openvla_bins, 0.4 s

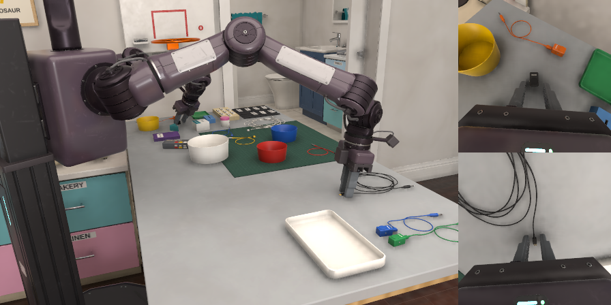R 306 98 972, -10 94 32, 12 33 -94, 20. L -225 -147 1712, -39 62 68, 71 -26 65, 34. Base. Camera 448, -5 -94 -34

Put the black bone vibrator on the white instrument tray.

128 128 128 128 128 128 47 125 127 131 128 123 126 78 128 128 128
